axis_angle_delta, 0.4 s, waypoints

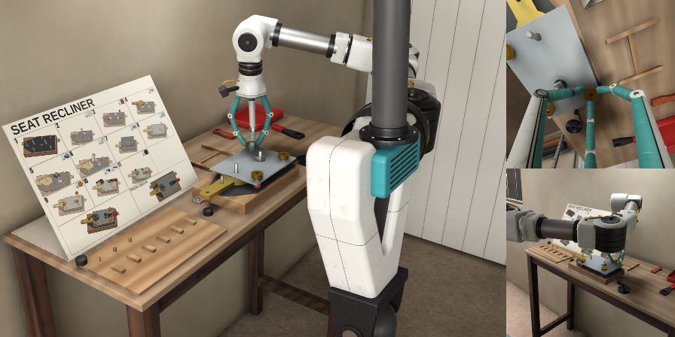R 533 -383 72, 2 -6 -100, 63 -77 6, 22, tips 0 -17 198, 16 9 198, -15 8 198. Base. Camera -307 791 708, 52 -73 -44, -81 -58 1

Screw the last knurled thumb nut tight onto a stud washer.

position: 0.1 0.0 0.1; rotation: 0.00 0.00 -1.00 61.8; gripper: 0.8; thumb: 0.0 1.8 -0.6; index: -2.3 -1.4 -1.0; middle: 2.3 -1.2 -1.0
base: 0.0 0.1 0.0
